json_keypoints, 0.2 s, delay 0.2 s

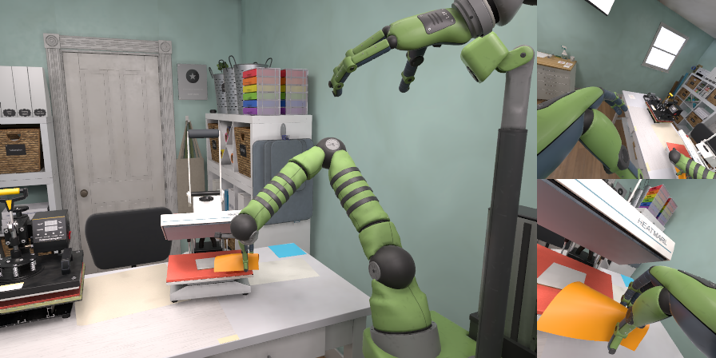R 333 -632 170, -17 -33 -93, -45 -82 37, 38, tips 17 -3 144, 23 52 144, 7 48 146. L 351 21 713, 3 -77 -64, -100 -4 0, 118, tips 15 27 141, 23 -110 144, 6 -110 144. Camera 758 545 681, -38 -90 -18, -92 39 0
{"right": {"points": [353.8, -593.1, 281.9, 346.3, -608.7, 159.7, 320.5, -655.8, 180.9], "thumb": [17.1, -2.8, 144.5], "index": [23.1, 52.3, 144.4], "middle": [6.6, 47.7, 146.3]}, "left": {"points": [346.8, 113.6, 790.0, 281.8, 18.4, 713.2, 419.8, 24.3, 713.4], "thumb": [15.1, 27.5, 140.9], "index": [23.2, -110.2, 143.8], "middle": [6.1, -110.3, 143.7]}}

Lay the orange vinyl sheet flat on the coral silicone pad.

{"right": {"points": [414.7, -611.0, 263.8, 398.1, -653.2, 149.3, 380.7, -695.6, 180.9], "thumb": [16.9, -1.8, 144.6], "index": [22.9, 51.0, 143.2], "middle": [6.7, 47.7, 146.1]}, "left": {"points": [347.8, 114.3, 789.8, 282.8, 19.1, 713.1, 420.8, 24.9, 713.2]}}
